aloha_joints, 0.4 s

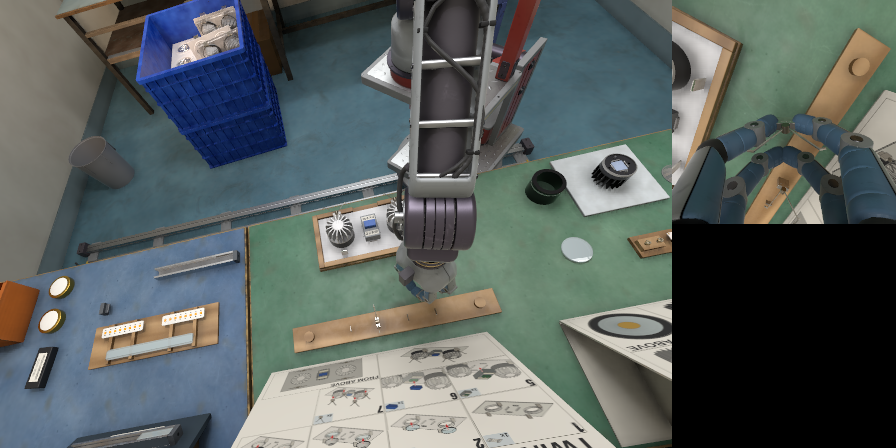R joints -35 41 100 0 38 -44, 750 332 65, 0 0 -100, 18 98 0, 12, tips 19 -12 145, 18 16 146, -18 3 146, -18 -6 146. Torso joints 412. Base. Camera 926 407 655, -25 -43 -87, -66 73 -17
[-0.617, 0.715, 1.753, -0.004, 0.671, -0.771, 0.09, 0.019, -0.012, 0.145, 0.018, 0.016, 0.146, -0.018, 0.003, 0.146, -0.018, -0.006, 0.146, 0.412, 0.000, 0.000, 0.000]

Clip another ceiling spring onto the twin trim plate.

[-0.591, 0.639, 1.910, -0.003, 0.598, -1.479, 0.00, 0.019, 0.018, 0.126, 0.018, -0.028, 0.116, -0.018, -0.040, 0.109, -0.018, 0.038, 0.111, 0.412, 0.000, 0.000, 0.000]
